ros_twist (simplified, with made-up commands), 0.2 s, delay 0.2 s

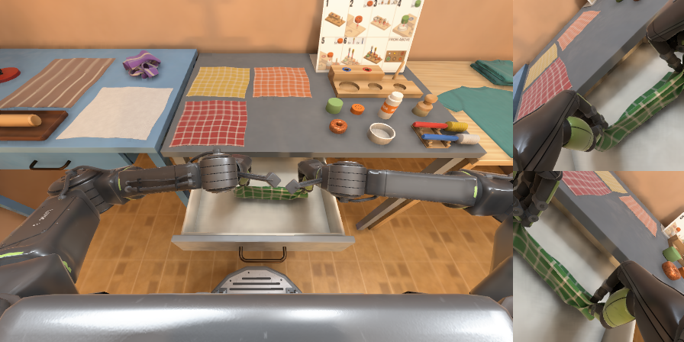R 397 -145 796, 0 0 -100, 98 19 0, 0, tips 14 32 124, 18 44 123, 6 45 63, -10 43 56, -22 42 51. L 397 35 819, 0 -1 -100, -99 17 0, 0, tips 15 -48 120, 22 -50 126, 4 -46 125, -13 -47 122, -28 -49 109. Base. Head 0 54. Camera 95 -1 1304, 58 0 -81, 0 -100 0

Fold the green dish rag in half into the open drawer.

right_twist: {linear: {x: -0.019, y: -0.001, z: -0.009}, angular: {x: 0.00, y: 0.00, z: 0.00}}
right_gripper: {position: 0.000}
right_thumb: {thumb_x: 0.000, thumb_y: 0.000, thumb_z: 0.000}
right_index: {index_x: 0.000, index_y: 0.000, index_z: 0.000}
right_middle: {middle_x: 0.000, middle_y: 0.000, middle_z: 0.000}
right_ring: {ring_x: 0.000, ring_y: 0.000, ring_z: 0.000}
right_little: {little_x: 0.000, little_y: 0.000, little_z: 0.000}
left_twist: {linear: {x: -0.019, y: 0.000, z: -0.017}, angular: {x: 0.00, y: 0.00, z: 0.00}}
left_gripper: {position: 0.000}
left_thumb: {thumb_x: 0.000, thumb_y: 0.000, thumb_z: 0.000}
left_index: {index_x: 0.000, index_y: 0.000, index_z: 0.000}
left_middle: {middle_x: 0.000, middle_y: 0.000, middle_z: 0.000}
left_ring: {ring_x: 0.000, ring_y: 0.000, ring_z: 0.000}
left_little: {little_x: 0.000, little_y: 0.000, little_z: 0.000}
cmd_vel: {linear: {x: 0.000, y: 0.000}, angular: {z: 0.00}}
head: {pan: 0.00, tilt: 0.00}
